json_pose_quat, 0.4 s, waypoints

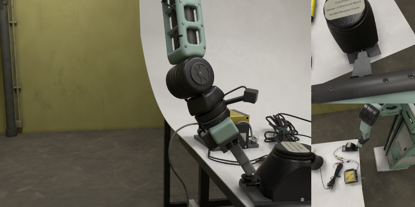R 619 67 64, 55 -12 -83, -21 -98 0, 0. Camera 310 -591 326, 17 97 -18, 99 -17 0
{"arm": {"position": [0.619, 0.067, 0.064], "rotation": [0.031, 0.951, -0.100, 0.290], "gripper": 0.000}}

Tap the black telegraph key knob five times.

{"arm": {"position": [0.619, 0.067, 0.066], "rotation": [0.032, 0.951, -0.100, 0.290]}}
